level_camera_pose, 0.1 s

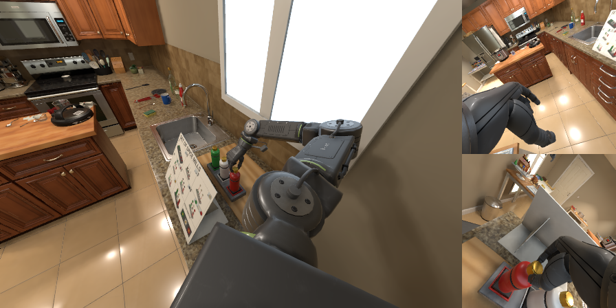R 20 516 477, -1 100 0, -86 0 -51, 10, tips 12 24 105, 12 55 106, 5 38 53, -9 36 47, -18 35 43. L -486 369 -240, 18 97 18, 71 0 -71, 37, tips 12 -5 104, 13 -73 106, 5 -37 62, -9 -34 55, -18 -33 50. Base. Head -65 42. Camera 1622, 0 66 75, 100 0 0
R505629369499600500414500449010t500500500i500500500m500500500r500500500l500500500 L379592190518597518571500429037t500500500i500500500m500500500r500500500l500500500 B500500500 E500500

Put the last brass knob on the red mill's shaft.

R505631369499600500414500449000t501516495i503482494 L378592190518597518571500429037t500501500i500499500m499501500
